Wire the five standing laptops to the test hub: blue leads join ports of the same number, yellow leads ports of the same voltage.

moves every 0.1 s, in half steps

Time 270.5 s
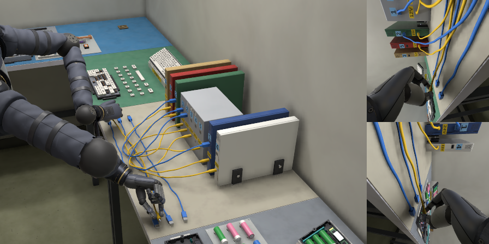C530 R482736516536560429593484534000t516537625i516557627m506545564r490542557l478541552e452660479 L428736659480559578408516464000t515461624i516441625m506455565r490458558l478459553e390664675

R442522478505496484500t501511496m500500498e485532487 L438524471505504484500m500499498r500499498e551482459
R461528484504498485500t501510497i502487496l500501499e481542489 L458528483506502486500m500500498e577464435
R479534488504500489500t500506498i501491497e478546491 L478528496507500487500e554486444
R490536494503502492500t500505499i501492498m500500502r500500501l501499501e479542495 L493532499e523512466
R498530501t500506498m500499503r500499502l501498502e485532501 L498530501501498497500t501493498i501507498e502522486
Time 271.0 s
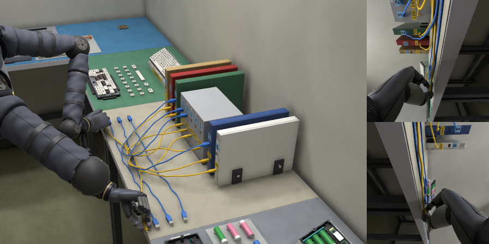C530 R474744513543558431590472533000t515536625i516557627m506545564r490542557l478542552e447671477 L420744656488557581410527467000t515461624i516440626m506455563r490457556l478459551e402662663

R502522504t500507498m500499503r500499503e492520502 L502524504500498500500t501496499i501505499m500500501r500500501l500500501e493522495
R504518503t502507498i502491497m500500502l500499502 L504518504m500501503r500501502l501501502
R504516500t505508498i502489497m500500501 L504516503t502495499i501507498
Rt505509498i502488496l500501500 Lt502494498i501508497
R503510501i502486496m500500499r500501499l501501499 L502508504t502493498i502510497
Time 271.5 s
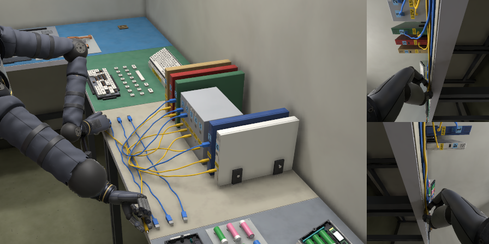C530 R475745513544557431590471533000t514537624i516558627m506544567r490542559l478541554e446673477 L420745656488557581410529466000t514460624i515438626m506456566r490458558l479460553e401665662

R502504499t504510497i502485495m500501498r500501498l501501498 L501502502i502511497m500499499r500499499l500499499
R500492500500496504500t505511496i503484495m500500497r500501497 L500490500499502503500t502492497i502512496m500499498r500499498
R498472501499494503500m500501498l500501498 L500470500499506503500l500499498e507470505
R500456504496488502500t502510497i502488496m500500498 L502454499499512503500t501492498i501510497m500500498e513450507
R503448510496478502500t501507498i501491497e493470463 L506448499500522504500t501494498i501506498m500500499
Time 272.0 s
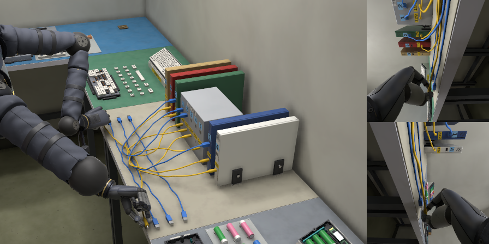C530 R475739514548557434588474541000t516536625i516556627m506545563r490543556l478542551e446670474 L421739656492557582407526473000t514462625i516440625m506455563r490457557l478458551e403659664

R509448518495470503500i500492498m500499501r500500501l501499501e490468458 L515450504503530505500t501495499i501504499m500500501r500500501l500501501e496448522
R514456529495466503500i501492498m500499503r500499502l501499502e489470465 L524456508504534507500i501505499m500500503r500501502l500501502e476460541
R520464539495464503500i501492498e490474471 L528464515504534507500m500501504r500501503l501501503e461468556
R521470546493464504500t501509497m500500502r500499502 L531470522501536506500t501494498i501507498e446470561
R522472549493464504500t501510497i502491497r500500501 L532474524501536506500t501493498i501508498m500500501r499500500l500500501e437470563
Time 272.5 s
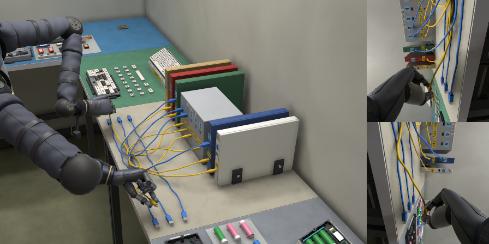C530 R480728524566556449570479568000t516536625i516557627m506544566r490541559l479541553e444662466 L429728660515556582402520505000t515461625i516440626m507456567r490458560l479460554e395648675

R521474550495464503500t500508498i501492498 L532476524503536505500t501492497i501509497m500499499l500500499e432470561
R520474553495464503500t500509497i501491497 L533480526503536505500t501491497i501509497m500499498r500499498l500499498e426474557
R516472563496464504500t501508498i501492498m500500501l500499501 L533482526501536506500t501490497i501510497m500500497r500499498e425472551
R513470574496466504500t501508498 L531486527501536506500m500500497r500499498l500499498e428472543
R510466587495466503500t501509497i501491497 L531490527501536506500e433476536
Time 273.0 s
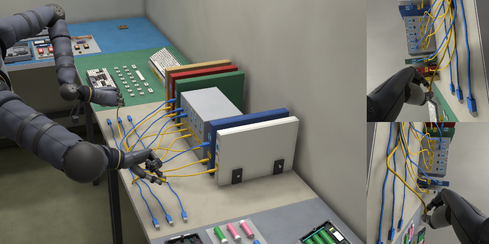C530 R485720543578556470545486588000t516536625i516557627m506544567r490542559l478540554e447654466 L439723666539555574408514537000t515461624i516440626m507455564r490457557l478458552e376640689

R508466592495466503500t501508498m500500499l501500500 L531492527501534506500t501490496i502511496r500499499e437482527
R506464593495466503500t501508498i501492498m500500499 L532492529501534506500e440482523
R506464593496466504500t501509498 L532492529501534506500e441488521
R506464593496466504500t501508498m500500501 L531492527501534506500e444498517
R506466593495466503500t501509497i502491497 L531492527503534505500e449504514
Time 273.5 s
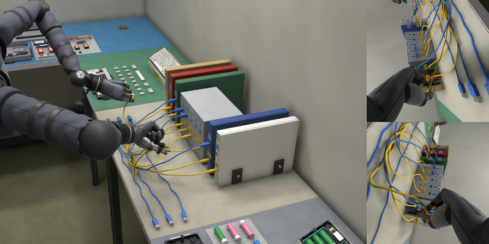C530 R487710570582557493514492599000t516536625i516557627m506544567r490542559l479540554e454646477 L449720673557557559424508565000t515461624i516441625m507455563r490457556l478458551e360637695

R508468592495466503500t501510497i502490497m500500501 L530492528501532506500e456508511
R511476589494466505500t501511496m500500499r500500499l500501499 L525494523501528506500e466510508
R514490582494464505500t501512496i501488496m500500497r500501498 L517496516500520504500
R518504576495464503500t501513496i501487496l500501498 L509498509501512502500t500491497i501509497r500500499
R520518571495464503500t502512496i502486495m500501497r500501498 L506500504t500494498i501506498
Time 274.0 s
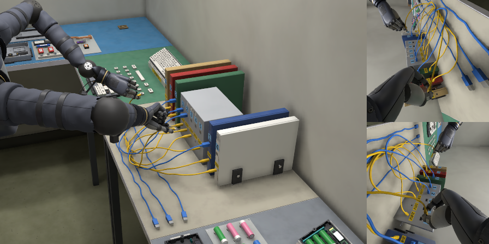C530 R491708594578560516481498598000t515537624i516557627m506544565r490543558l478541552e459638491 L454719677565558549438504578000t515461624i516440625m507455563r490457556l478458551e353639697

R520528562496468504500 L508502503500506500500t500495499i501505499m500500502r500501501l501501501
R520538548497476504500l500500499e507506523 L518510509499512503500m500500503r500501503l501501502e485536501
R514540533498484501500e505526531 L522512513499514503500m500501503r500501503l501501503e482550500
R509532518498492501500t502511497i502489497m500500499r500500499 L520512512501514502500m500501503
R505520506t501508498i501492498m500499500 L517508507501512502500t499496499r500501501
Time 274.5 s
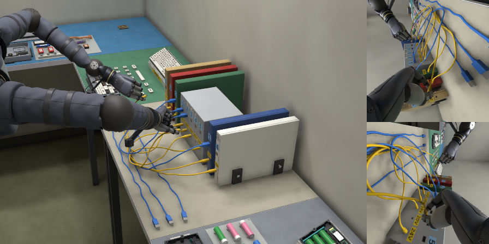C530 R495717605574562527465500594000t515536625i516557627m506545563r490543556l478541551e460642502 L459722679569560541447503585000t515461624i516439626m507456567r490458559l479460554e350647697

R504520498t501507498i501493498m500499502r500499501l501500501 L517508503501512502500
R504520500t501508498i501492498m500499503r500499502l501499502 L516508510501510502500
R504520503m500500503r500499503l501499503 L514510515501510502500i501507498
R504520504m500500502 L517508516501512502500t500496499
R513532507 L530514519501516502500r500500501
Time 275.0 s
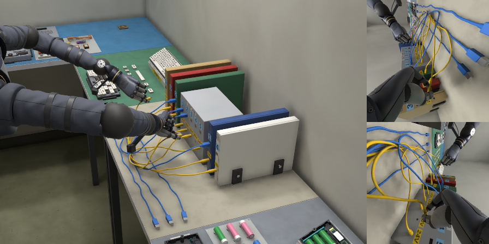C530 R497722605574562527465500594000t515536625i516557627m506544566r490542559l479540554e460648503 L463725683571561534457500590000t515461624i516439626m507457567r490459560l479460554e347664694

R521542510 L545520522501518502500i500506498
R530538510 L547522519501514502500
R533528508 L544518516500508500500
R524516508 L530510512
R514508506 L516506505
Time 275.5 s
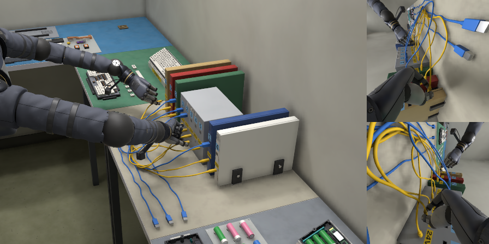C530 R504730608573562527465500594000t515536625i516557627m506544567r490542559l479540554e459657507 L474730687574562527465500594000t515461625i515439626m507457567r490459560l479460554e357674688

R508500503 L506502504
hold
hold
hold
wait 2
R503500501500498500500 L502500504501506502500
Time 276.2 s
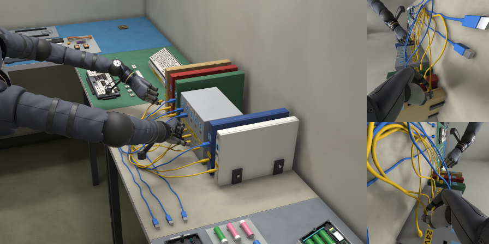C530 R504730608574562527465500594000t515536625i516557627m506544567r490542559l479540554e459657508 L475731687574562528465500594000t515461625i515439626m507457567r490459560l479460554e358674688

R505502502499496503500 L504500509500514504500
R505502502498494505500 L505502511500516504500
R505500502 L506502508499514503500
R505500502499498503500 L503500505498508501500t498496498i501507498
hold
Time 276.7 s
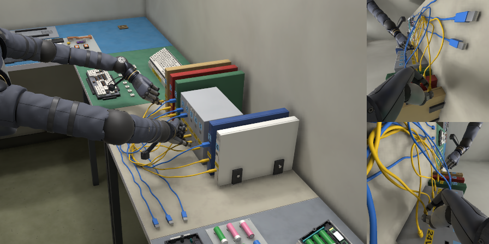C530 R506731608571564529462500592000t515536625i516557627m506544567r490542559l479540554e459656509 L476731689575564519476500597000t515461624i515439626m507457567r490459560l479460554e364675686

hold
R499498498
hold
Rt501510497i501491497m500500501r500500501 Lt500494499i501508498
Rt502512496i502489496m500500499r500500499l500500499 L500500500499500503500t500492498i502510497m500499499r499499498l500500499
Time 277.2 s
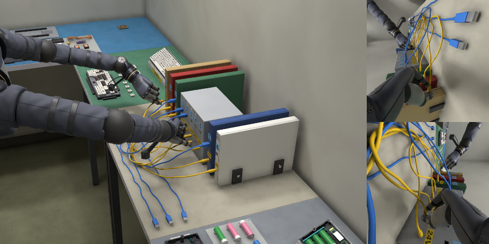C530 R506731608570565529462500592000t515536625i516557627m506544567r490542560l479540554e459656509 L476731689575564519476500597000t514461624i515439626m507457567r490459560l479460554e364675686

Rm500500498r500501498l500501498 L503502501m500499498l500499498
R504498500 L505502502499498503500m500500497r500499497
R508498503m500501498r499501498 L507500501m500500497l500499498
R509500504500498500500m500501498l500501499 L508498503500502500500r500499498
R508500503500496500500 L509500504500504500500
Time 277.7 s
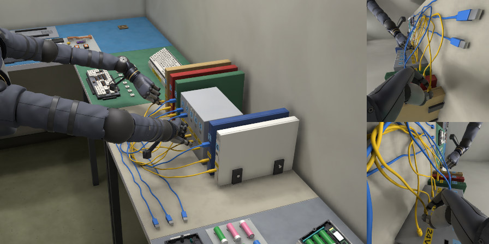C530 R507731609570565530461500592000t516537624i516557627m506545564r490543557l478541552e459656510 L477731689574565518476500597000t514461624i516440626m507456564r490457557l478458552e366675685

R512500501500494500500 L513500507500506500500t500491497i501511497m500499499
R513500500502494499500 L515500508500506500500t500490496i501513496
R512500501t501513496i502486496r500500499 Lt500488496i502515495r500500499
Rt500514495i502484495m500500499l500500499 Lt500487495i503518493
Rt500516494i503482494 L509498504t500486495i504519493
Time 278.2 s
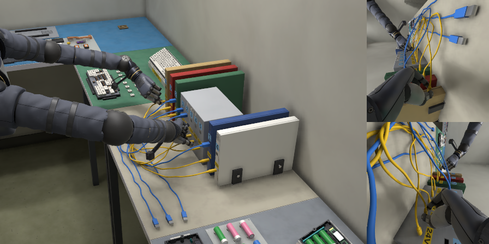C530 R508730609569564533458499591000t517537624i516557627m506545563r490543556l478542551e459657510 L478732690574566515480500598000t515460624i516439626m507455563r490457556l478458551e369675683

Rt500518493i503480492 Lt499484494i503521492
Rt500519492i503478491
Rt501520492i503477491 Lt499485494i502518493
L500498500502494499500t499487495i503516494
L492498497502492499500t499488496i503515495
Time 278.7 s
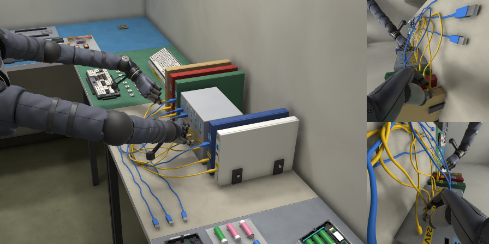C530 R508731609569564533458499591000t515538624i516557627m506545563r490543556l478542551e459658510 L478731689574565517478499598000t515460624i516440626m507455563r490457556l478458551e368675684

L487500496500494500500t499489496i502514495
R508498503499500498500 L484502495t500491497i502512496
Lt501490497i501513496
Lt501493498i501509497
Lt500496499i500506498m500500501r500500501
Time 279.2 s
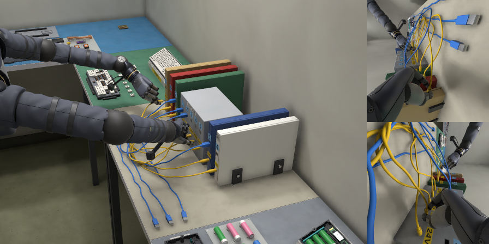C530 R508731609569564533457500590000t516538624i516557627m506545563r490543556l478542551e459657510 L475731689573565519475499597000t513461624i516440626m507455563r490457556l478458551e364674686

L500502500m500501502r500501502l501501502
Lm500501503r500501503
Lm500501503l501501502
hold
R506500499 L504500500t501494498i501508498r500500501l500500501
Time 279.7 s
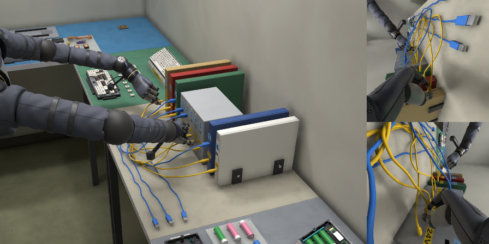C530 R508731609569564533457500590000t516538624i516557627m506545563r490543556l478542551e459657510 L475731689573565519475499597000t513461624i516440625m507456566r490458559l479460554e364674686

L506500499497494504500t501492497i501509497r500500499l500499500
L508500498496488506500t501491497m500499498r500499498l500499499
L508500503498492505500i502510497l500499498
L508500503m500499498r500499498
L511500504m500500498
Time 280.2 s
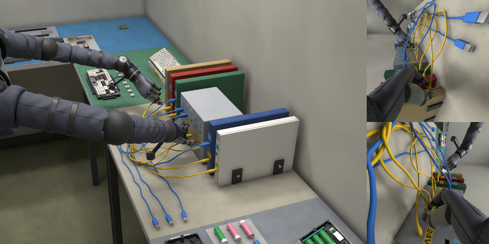C530 R508731609569564533457500590000t516538624i516557627m506545563r490543556l478542551e459657510 L477731689570568522470500595000t514461624i516440625m507455564r490457557l478458552e365673686

L511500504500502500500
L512498505500504500500t501491497i501510497l500500499
L513498507500506500500t501489496i502512496
Lt501488495i502514495r499500499
Lt500486495i502516494
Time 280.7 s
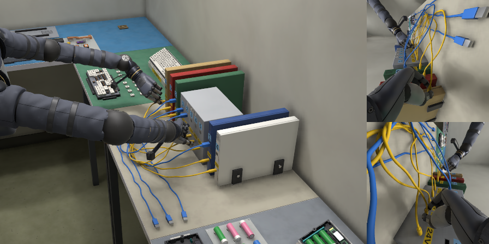C530 R508731609569564533457500590000t516538624i516557627m506545563r490543556l478542551e459657510 L478731689570569519474500596000t516460624i517440626m507455563r490457556l478458551e368673684

Lt500485494i502518493
Rt501519493 Lt500483494i503520493
R509500500t501522491i505474489 Li503519493
R512502501500496500500t502525490i506471487
R516504501500494500500t502525489i506470486r500501500
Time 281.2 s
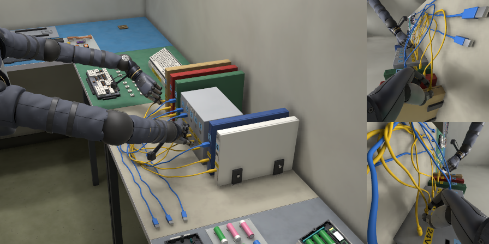C530 R508731609568564534455500589000t516538624i516557627m506545563r490543556l478542551e459658510 L478731690570569519473500596000t516460624i518440626m507455563r489457556l478458551e369673684

R520504499500494500500
R522502500500494500500
R524500504501496497500
R525500505501498497500 L506502504
R526500503499498498500
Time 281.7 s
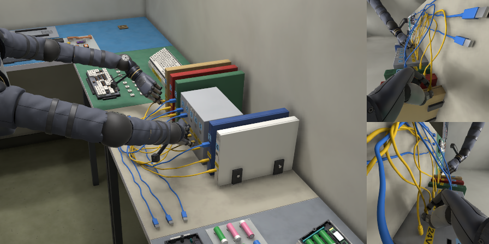C530 R509732609566565538450499587000t518539624i516557627m506545563r490543556l478542551e458660511 L478731690570568519473500596000t516460624i518440626m507455563r489457556l478458551e369673684

R526500503
R526500503501500497500
hold
Rt498524489
R518500500
L507502501
